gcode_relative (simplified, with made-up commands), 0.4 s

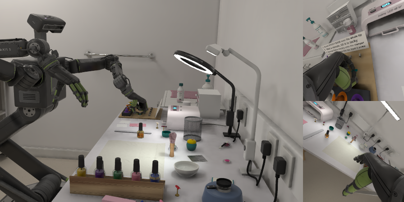R 342 -477 203, 0 0 -100, 100 0 0, 96, tips 15 -12 123, 21 106 124, 4 106 125, -13 107 122, -28 104 102. L 531 139 4, 9 -13 -99, -90 -43 -2, 0, tips 18 -35 106, 19 -53 108, 7 -44 69, -10 -41 61, -21 -40 56. Base. Camera 741 -1560 455, -9 97 -21, 100 9 3

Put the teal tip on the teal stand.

T2 G91 G1 X0.5 Y-0.8 Z2.8
